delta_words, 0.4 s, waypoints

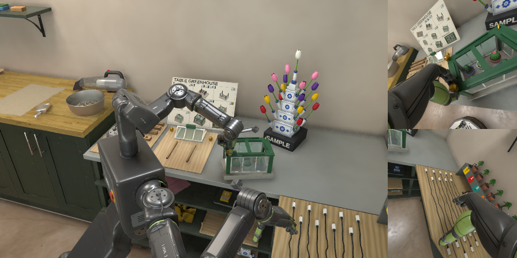R 233 811 681, 0 100 0, 89 0 45, 96, tips 15 -12 123, 21 106 124, 4 106 125, -13 107 122, -28 104 102. L 159 899 1240, 0 100 0, 15 0 -99, 20, tips 15 -29 125, 24 -64 126, 6 -65 126, -10 -40 66, -21 -39 60. Base. Camera 1065, -1 53 85, 100 1 0

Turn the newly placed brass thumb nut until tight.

R left 1t500500500 L left 1 away 1 cw 49 close 17t501493498i499505499m500504499r500500497l500500497 B500500500
